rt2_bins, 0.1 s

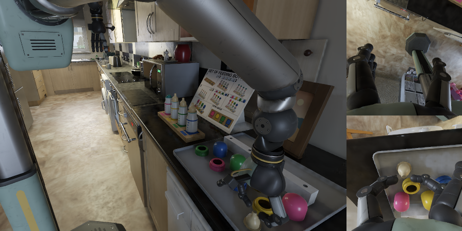R 332 -671 958, -1 -1 -100, 26 97 -1, 24, tips 0 -22 129, 23 102 129, 0 20 130, -23 103 129. L 364 318 1300, 0 1 -100, 0 -100 -1, 126, tips 0 76 145, 23 -74 147, 0 -74 147, -23 -74 147. Base. Camera -18 -794 1331, 59 72 -37, 77 -63 0

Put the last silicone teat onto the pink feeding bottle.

0 128 128 126 128 128 128 207 128 128 128 128 128 128 128 128 128 128 128 128 128 128 128 128 128 128 0 128 128 128 128 128 128 128 128 128 128 128 128 128 128 128
